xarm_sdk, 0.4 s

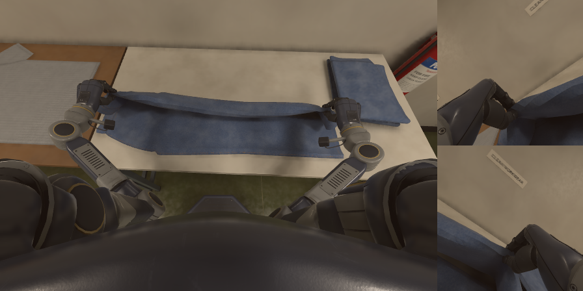R 475 -407 949, 69 -3 -73, 73 -4 69, 0, tips 16 34 125, 21 49 125, 4 47 126, -13 47 122, -28 49 109. L 528 399 975, 69 -3 -73, -72 4 -69, 1, tips 15 -32 124, 22 -48 125, 5 -48 126, -12 -47 122, -28 -49 109. Base. Head 0 66. Camera 92 0 1459, 40 0 -91, 0 -100 0
right.set_servo_cartesian([475.0, -406.9, 949.2, 136.6, -0.4, 87.2])
right.set_gripper_position(0)
right.move_thumb(16.3, 34.1, 124.7)
right.move_index(21.4, 49.1, 125.3)
right.move_middle(4.1, 47.2, 125.6)
right.move_ring(-12.5, 46.9, 121.6)
right.move_little(-27.5, 49.0, 109.2)
left.set_servo_cartesian([527.7, 399.0, 975.2, -136.5, 0.2, -92.8])
left.set_gripper_position(8)
left.move_thumb(15.1, -32.4, 124.4)
left.move_index(21.6, -48.0, 124.9)
left.move_middle(4.9, -48.4, 126.3)
left.move_ring(-12.4, -46.8, 122.0)
left.move_little(-27.6, -48.6, 109.3)
base.move(0.0, 0.0, 0.0)
head.move(0.0, 66.0)

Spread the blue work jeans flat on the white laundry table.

right.set_servo_cartesian([431.4, -405.6, 927.9, 131.8, -0.1, 87.7])
right.move_thumb(20.1, 73.0, 104.9)
right.move_index(18.3, 27.1, 114.2)
right.move_middle(5.2, 35.9, 118.7)
right.move_ring(-12.4, 47.7, 121.6)
right.move_little(-27.5, 48.9, 109.2)
left.set_servo_cartesian([489.6, 402.7, 942.6, -131.8, -0.1, -92.9])
left.set_gripper_position(0)
left.move_thumb(19.6, -70.7, 105.9)
left.move_index(17.9, -26.8, 114.2)
left.move_middle(5.1, -36.5, 119.4)
left.move_ring(-12.4, -47.4, 121.9)
left.move_little(-27.5, -48.6, 109.3)
base.move(-0.1, 0.0, 0.0)
